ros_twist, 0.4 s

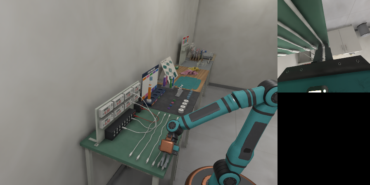R 469 201 17, 16 71 -68, -97 23 0, 9. Base. Camera 470 1011 795, 18 -90 -39, -97 -22 5

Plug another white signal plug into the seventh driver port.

twist: {linear: {x: -0.008, y: -0.023, z: 0.173}, angular: {x: -0.02, y: 0.00, z: -0.39}}
gripper: {position: 0.000}
cmd_vel: {linear: {x: 0.000, y: 0.000}, angular: {z: 0.000}}
